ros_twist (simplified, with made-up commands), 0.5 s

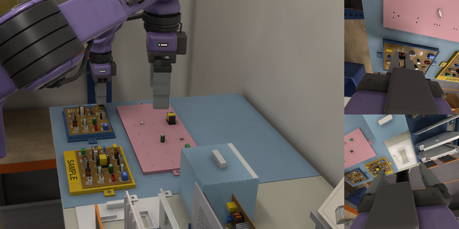R 412 -239 1115, 0 0 -100, -28 -96 0, 94. L 425 290 869, 0 0 -100, -10 -100 0, 17. Base. Camera 106 -1045 1484, 35 83 -44, 93 -36 4

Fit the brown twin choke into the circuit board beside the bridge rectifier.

right_twist: {linear: {x: 0.000, y: 0.000, z: 0.000}, angular: {x: 0.00, y: 0.00, z: 0.00}}
right_gripper: {position: 0.094}
left_twist: {linear: {x: 0.000, y: 0.000, z: -0.027}, angular: {x: 0.00, y: 0.00, z: 0.00}}
left_gripper: {position: 0.010}
cmd_vel: {linear: {x: 0.000, y: 0.000}, angular: {z: 0.000}}
